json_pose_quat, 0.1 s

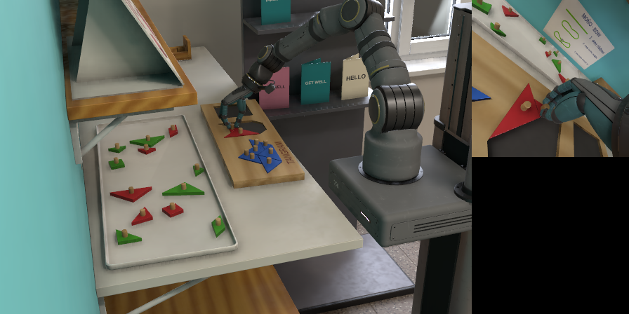R 328 -428 37, 6 6 -100, 98 -21 5, 7, tips 13 31 105, 20 52 106, 5 49 105. Base. Camera 740 1153 736, -23 -87 -44, -96 27 -3
{"arm": {"position": [0.328, -0.428, 0.037], "rotation": [0.003, -0.778, -0.627, -0.041], "gripper": 0.007, "thumb": [0.013, 0.031, 0.105], "index": [0.020, 0.052, 0.106], "middle": [0.005, 0.049, 0.105]}, "base": [0.000, 0.000, 0.000]}

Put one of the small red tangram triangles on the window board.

{"arm": {"position": [0.329, -0.428, 0.036], "gripper": 0.010, "thumb": [0.013, 0.029, 0.105], "index": [0.020, 0.054, 0.106], "middle": [0.005, 0.051, 0.105]}}
